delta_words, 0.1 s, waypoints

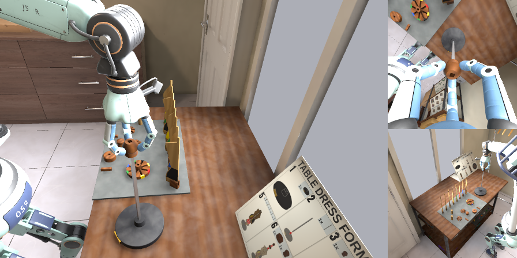R -122 373 416, -1 100 2, 39 2 -92, 32, tips 0 -24 147, 21 12 146, -21 12 146. Base. Camera 717, 4 61 79, 100 -7 0

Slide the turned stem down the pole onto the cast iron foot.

R down 30 tipnear 9 tipright 3 close 14t500505498i496497499m505497498 B501500500
